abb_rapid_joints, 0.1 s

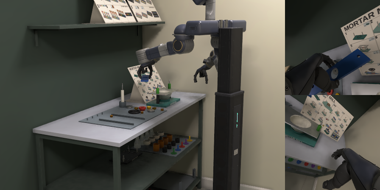R joints 106 13 -60 117 36 -92 -32, 355 -400 151, 0 0 -100, 100 0 0, 84, tips 15 -3 124, 23 96 125, 7 96 125, -10 40 66, -22 39 60. L joints 1 75 -82 72 35 -105 104, 563 11 215, 4 4 -100, -77 -63 -6, 46, tips 14 -16 124, 23 -77 125, 6 -77 125, -10 -43 56, -22 -41 51. Torso joints 707. Base. Camera -1272 2057 644, 66 -72 -20, -74 -67 -1
T_ROB_R: MoveAbsJ [106.5,13.1,-60.5,116.6,35.9,-91.8,-32.4], vmax, fine, tool0;
T_ROB_R: g_MoveTo 83.9;
T_ROB_R: Set_thumb [15.3,-2.5,124.2];
T_ROB_R: Set_index [23.4,96.5,125.3];
T_ROB_R: Set_middle [6.6,96.3,125.2];
T_ROB_R: Set_ring [-10.0,40.4,65.6];
T_ROB_R: Set_little [-21.6,38.7,59.7];
T_ROB_L: MoveAbsJ [0.9,75.3,-82.5,72.5,34.6,-104.5,103.8], vmax, fine, tool0;
T_ROB_L: g_MoveTo 46.2;
T_ROB_L: Set_thumb [13.8,-15.8,124.2];
T_ROB_L: Set_index [23.1,-76.9,125.1];
T_ROB_L: Set_middle [5.8,-77.0,124.9];
T_ROB_L: Set_ring [-9.8,-43.1,55.6];
T_ROB_L: Set_little [-21.6,-41.4,51.0];
Set_torso [706.9];
Set_base [0.0,0.0,0.0];

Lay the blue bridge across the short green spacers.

T_ROB_R: MoveAbsJ [106.6,13.0,-60.5,116.6,35.9,-91.8,-32.4], vmax, fine, tool0;
T_ROB_R: g_MoveTo 84.1;
T_ROB_R: Set_thumb [15.1,-3.1,124.3];
T_ROB_R: Set_index [23.4,97.1,125.3];
T_ROB_R: Set_middle [6.5,96.1,125.3];
T_ROB_R: Set_ring [-10.1,40.4,65.6];
T_ROB_R: Set_little [-21.3,38.6,59.8];
T_ROB_L: MoveAbsJ [1.0,75.3,-82.4,72.8,34.6,-104.7,103.8], vmax, fine, tool0;
T_ROB_L: g_MoveTo 31.8;
T_ROB_L: Set_thumb [15.8,-44.8,117.3];
T_ROB_L: Set_index [22.0,-62.1,122.2];
T_ROB_L: Set_middle [5.5,-63.0,121.1];
T_ROB_L: Set_ring [-10.2,-42.5,55.6];
T_ROB_L: Set_little [-21.2,-41.4,51.0];
Set_base [-9.8,24.8,-5.4];
